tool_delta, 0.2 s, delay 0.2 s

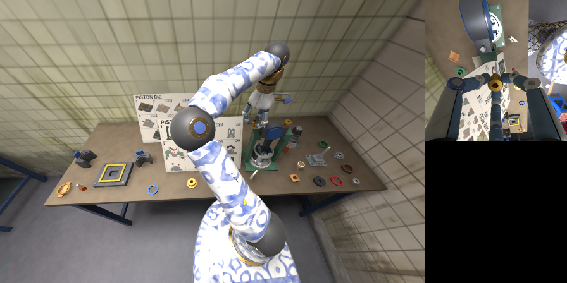R 178 412 444, 0 100 -1, -62 -1 -79, 21, tips 0 -20 145, 16 8 145, -16 9 146. Base. Camera 751, 0 77 63, 100 0 0

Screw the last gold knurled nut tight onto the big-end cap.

R534454489501500518485t500510496i488492494m513491493 B500500500
